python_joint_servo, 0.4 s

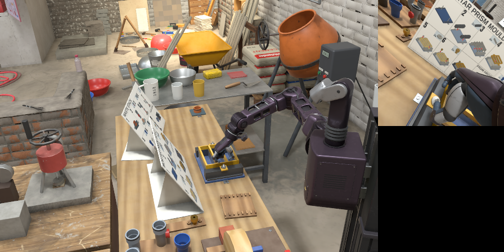R joints 107 74 -120 113 84 -45 18, 456 -266 99, -13 4 -99, 91 40 -10, 22, tips 13 15 91, 14 63 92, 5 37 63, -9 34 55, -18 33 49. Torso joints 598. Base. Camera 225 1069 1031, 24 -84 -48, -97 -25 -6
arm.servo_j([1.872, 1.300, -2.088, 1.974, 1.469, -0.788, 0.319])
arm.gripper.move(0.022)
arm.move_thumb(0.013, 0.015, 0.091)
arm.move_index(0.014, 0.063, 0.092)
arm.move_middle(0.005, 0.037, 0.063)
arm.move_ring(-0.009, 0.034, 0.055)
arm.move_little(-0.018, 0.033, 0.049)
torso.move(0.598)
base.move(0.000, 0.000, 0.000)

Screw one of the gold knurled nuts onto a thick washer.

arm.servo_j([1.888, 1.304, -2.076, 2.029, 1.413, -0.816, 0.421])
arm.gripper.move(0.021)
arm.move_ring(-0.009, 0.034, 0.056)
arm.move_little(-0.018, 0.033, 0.050)
